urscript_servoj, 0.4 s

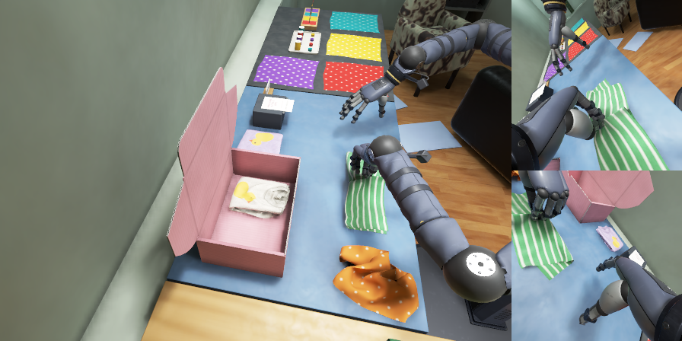R joints 53 76 -59 120 67 -54 21, 486 -291 904, 0 0 -100, 91 42 0, 96, tips 15 -7 125, 21 101 125, 4 136 116, -15 132 110, -33 114 94. L joints 71 23 -81 93 86 -57 -22, 488 -55 871, 0 -2 -100, -5 100 -2, 0, tips 15 -38 123, 22 -49 125, 7 -47 125, -13 -47 121, -28 -49 109. Torso joints 657. Base. Camera 688 649 1588, 14 -66 -73, -98 -19 -1
servoj([0.9184, 1.3244, -1.0365, 2.0997, 1.1636, -0.9441, 0.3727]) # right
rq_move(0) # right
set_thumb([0.015, -0.007, 0.125]) # right
set_index([0.021, 0.101, 0.125]) # right
set_middle([0.004, 0.136, 0.116]) # right
set_ring([-0.015, 0.132, 0.110]) # right
set_little([-0.033, 0.114, 0.094]) # right
servoj([1.2365, 0.3997, -1.4110, 1.6255, 1.5037, -0.9871, -0.3888]) # left
rq_move(255) # left
set_thumb([0.015, -0.038, 0.123]) # left
set_index([0.022, -0.049, 0.125]) # left
set_middle([0.007, -0.047, 0.125]) # left
set_ring([-0.013, -0.047, 0.121]) # left
set_little([-0.028, -0.049, 0.109]) # left
set_torso([0.657])
set_base([0.000, 0.000, 0.0000])

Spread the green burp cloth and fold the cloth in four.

set_middle([0.004, 0.137, 0.116]) # right
set_little([-0.033, 0.114, 0.095]) # right
servoj([1.2281, 0.3940, -1.4120, 1.6124, 1.5012, -0.9838, -0.3981]) # left
set_thumb([0.020, -0.073, 0.105]) # left
set_index([0.018, -0.026, 0.113]) # left
set_middle([0.005, -0.037, 0.119]) # left
set_ring([-0.013, -0.047, 0.122]) # left
set_base([0.000, 0.000, -0.0002])
